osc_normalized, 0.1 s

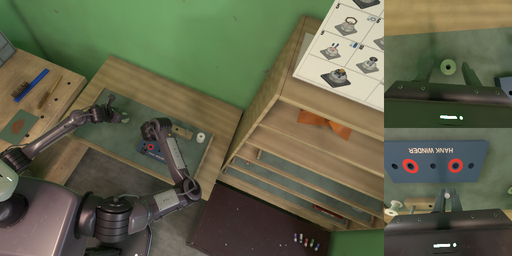R 501 -244 90, 26 -6 -96, 19 98 -1, 11. L 609 -37 96, 53 -25 -81, -44 -90 0, 62. Base. Camera 42 -389 1282, 42 -2 -91, 13 -99 8

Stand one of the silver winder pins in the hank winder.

[-0.023, 0.024, 0.009, 0.019, 0.115, 0.006, 1.00, 0.000, 0.000, 0.000, 0.000, 0.000, 0.000, -0.12, 0.000, 0.000, 0.000]
